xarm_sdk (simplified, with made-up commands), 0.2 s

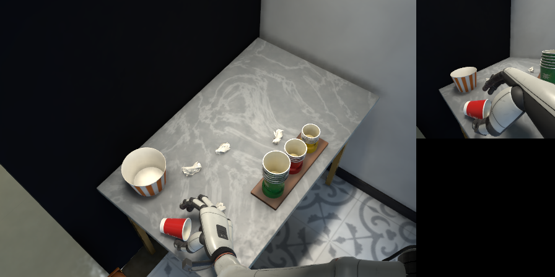R 585 107 64, 68 20 -71, 46 -87 20, 86, tips 21 13 177, 34 120 178, 9 121 178, -14 57 94, -30 56 84. Base. Camera 179 341 1152, 42 -38 -82, -74 -66 -7
arm.set_servo_cartesian([585.1, 107.5, 63.7, 164.5, -42.8, 38.8])
arm.set_gripper_position(539)
arm.move_thumb(21.3, 12.8, 176.5)
arm.move_index(34.0, 120.5, 178.2)
arm.move_middle(9.2, 120.7, 177.8)
arm.move_ring(-14.0, 57.2, 93.9)
arm.move_little(-30.2, 55.8, 84.2)
base.move(0.0, 0.0, 0.0)

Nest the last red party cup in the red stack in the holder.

arm.set_servo_cartesian([585.4, 107.1, 43.1, 164.5, -42.7, 39.3])
arm.set_gripper_position(405)
arm.move_thumb(21.3, 25.8, 176.5)
arm.move_index(34.0, 108.5, 178.2)
arm.move_middle(9.2, 108.7, 177.8)
arm.move_ring(-14.1, 56.6, 93.8)
arm.move_little(-29.8, 55.8, 84.2)
base.move(0.0, -0.3, 0.0)
